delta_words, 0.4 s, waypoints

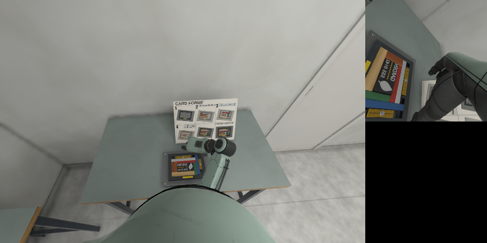R 66 743 400, 4 94 33, -95 -6 31, 83, tips 19 -13 147, 19 125 148, 7 53 90, -13 48 80. Base. Head 10 50. Camera 877, 0 77 64, 100 0 0

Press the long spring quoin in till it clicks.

R right 89 up 4 near 22 tipaway 3 cw 13 tipright 1 close 1t500500500i500500500m500500500r500500500 B500500500
